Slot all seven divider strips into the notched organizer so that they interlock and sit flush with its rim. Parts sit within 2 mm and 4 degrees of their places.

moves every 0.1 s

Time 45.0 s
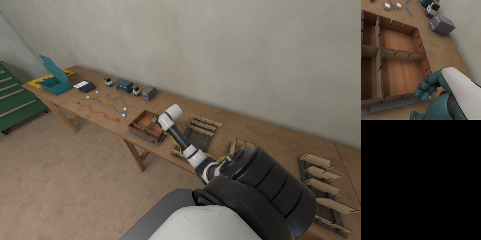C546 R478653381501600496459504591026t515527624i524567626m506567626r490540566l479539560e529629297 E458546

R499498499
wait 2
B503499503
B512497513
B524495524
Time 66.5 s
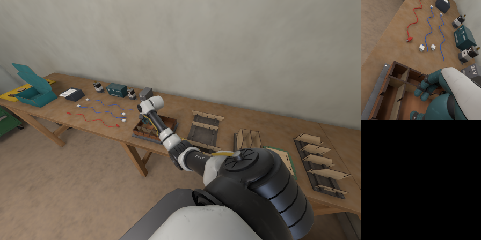C546 R445652389504600497416505554025t515527625i524567626m506567625r490540566l479539559e502615311 E458546

hold
hold
R502498499500502500500
R506498500500504500500
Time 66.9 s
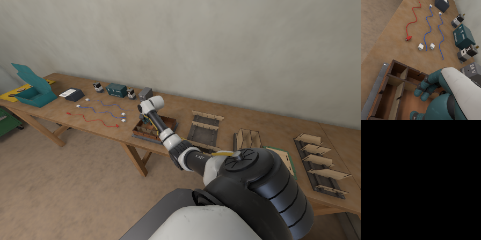C546 R445652389504600497417505556025t515527625i524567626m506567625r490540566l479539559e502615310 E458546

R516498505499509501500
R528498510499513502500
R541499514499517502500
R550498517498518503500
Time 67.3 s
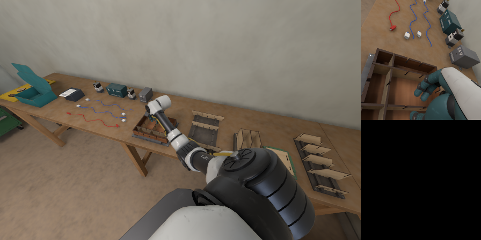C546 R458652394501600495429504570025t515527625i524567626m506567625r490540566l479539559e510618311 E458546

R553498518498519503500
R554498519499519503500
R554499518499519502500
R554498518499519502500
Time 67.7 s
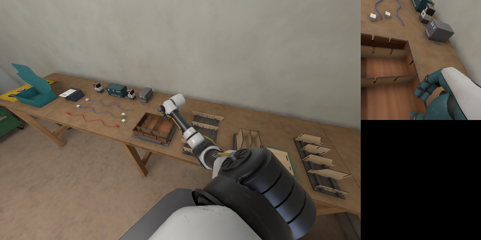C546 R479652402495600493449503586025t515527625i524567626m506567625r490540566l479539559e527619314 E458546

R553498518500519503500
R553498518500519503500
R554498519500518503500
R554497519500518502500
